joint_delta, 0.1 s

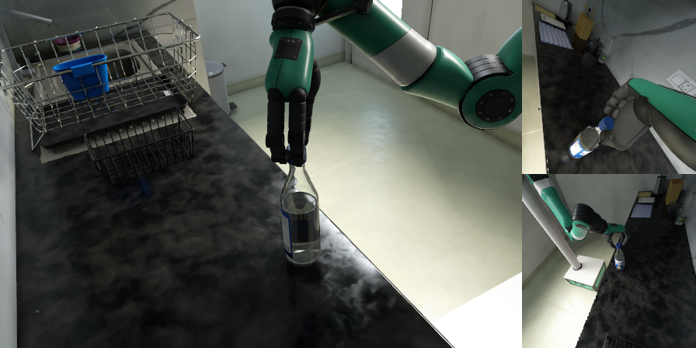R joints 33 35 96 46 -113 -52, 648 -198 242, 7 6 -100, 71 70 9, 38, tips 22 29 153, 33 87 155, 9 87 154. Camera 912 306 602, -30 -75 -58, -90 43 -10

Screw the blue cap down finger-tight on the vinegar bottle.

R500501500500500501494t500505500i500494500m500496500
